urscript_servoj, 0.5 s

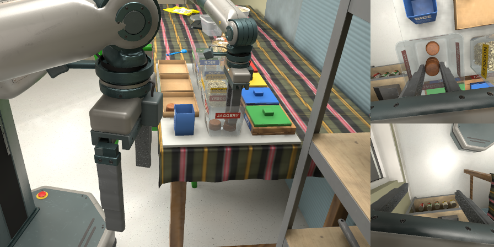R joints 117 65 -103 103 -77 98 -143, 548 -442 245, 0 0 -100, 0 100 0, 128. L joints 97 23 -107 83 -82 77 -107, 683 122 68, 0 0 -100, -27 96 0, 40. Torso joints 596. Base. Camera 682 -825 607, -12 84 -52, 98 17 4
servoj([2.0391, 1.1410, -1.8014, 1.7922, -1.3408, 1.7184, -2.4958]) # right
rq_move(0) # right
servoj([1.6949, 0.4093, -1.8701, 1.4455, -1.4281, 1.3401, -1.8678]) # left
rq_move(176) # left
set_torso([0.596])
set_base([0.000, 0.000, 0.0000])

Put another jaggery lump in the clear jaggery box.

servoj([2.0416, 1.1403, -1.8003, 1.7908, -1.3388, 1.7216, -2.4960]) # right
servoj([1.6871, 0.4074, -1.8858, 1.4459, -1.4344, 1.3186, -1.8658]) # left
rq_move(181) # left
set_torso([0.595])
set_base([0.000, 0.000, 0.0002])
